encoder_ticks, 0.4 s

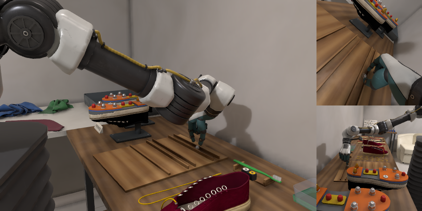R joints 19 58 62 84 -68 -56, 437 -596 47, 1 0 -100, 89 45 1, 13, tips 15 27 124, 15 66 126, 7 44 74, -10 40 66, -21 39 60. Torso joints 340. Base. Camera -496 -360 418, 97 -9 -24, -10 -100 -1
2263,2705,2757,3004,1279,1413,13,15,27,124,15,66,126,7,44,74,-10,40,66,-21,39,60,340,0,0,2048

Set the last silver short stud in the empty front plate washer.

2271,2699,2745,2998,1276,1405,14,15,27,124,15,67,126,7,44,74,-9,40,67,-21,39,59,340,0,0,2048
